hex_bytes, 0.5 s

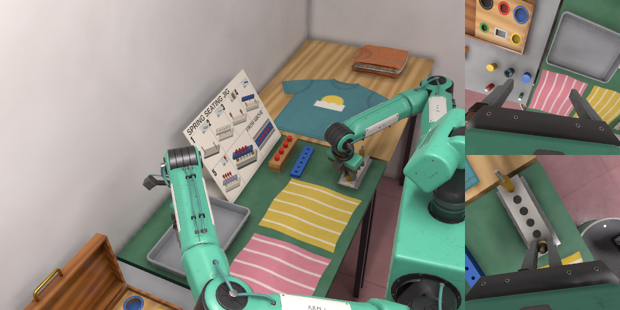R 318 1154 1321, 26 94 22, 67 -1 -74, 18. L -158 940 907, 0 100 0, 34 0 94, 110. Base. Camera 1200, -4 62 78, 100 6 0

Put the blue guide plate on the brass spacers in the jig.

8108017D0800800800A6F800800800800800800000800800800
